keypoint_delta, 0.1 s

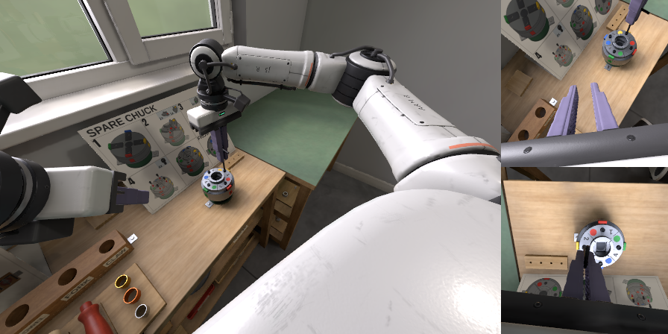R -87 345 387, -2 100 1, -70 0 -72, 5. L -219 262 178, -4 84 55, 100 0 7, 23. Base. Camera 504, 0 71 70, 100 0 0

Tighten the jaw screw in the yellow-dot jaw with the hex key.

R500502500497500497503500503 L500500500 B500500500
